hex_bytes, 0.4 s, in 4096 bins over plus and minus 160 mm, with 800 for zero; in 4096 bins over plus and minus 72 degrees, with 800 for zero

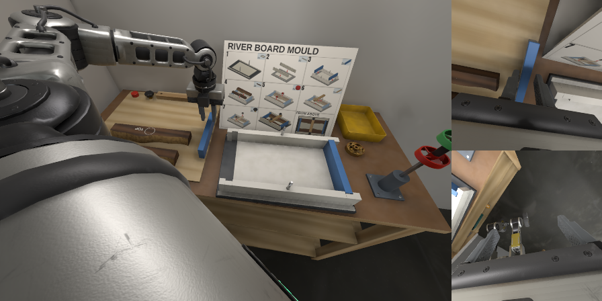R 433 226 -43, 0 100 0, 70 0 -71, 110. L -61 408 471, 0 100 0, 99 0 -15, 29. Base. Head 45 52. Camera 487, 0 79 62, 100 0 0

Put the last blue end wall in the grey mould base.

8008008008008008000007F48079768017FF80EBD7800800800800800
